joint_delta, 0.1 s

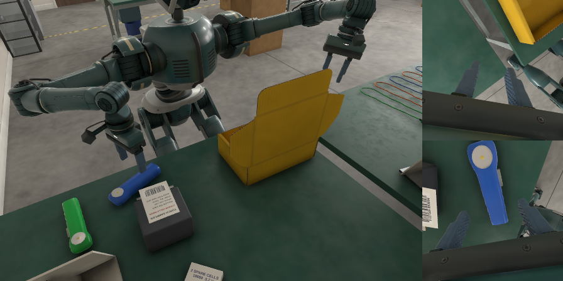R joints 102 82 -90 120 -83 99 -67, 355 -364 899, 1 0 -100, -96 -27 -1, 77. L joints 111 55 -91 83 115 -100 -21, 486 293 1002, -2 -26 -96, -80 -57 17, 40. Torso joints 266. Base. Camera 969 -479 1441, -65 41 -64, 56 83 -5

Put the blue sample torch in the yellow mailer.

R468507485505477462485492 B500500500
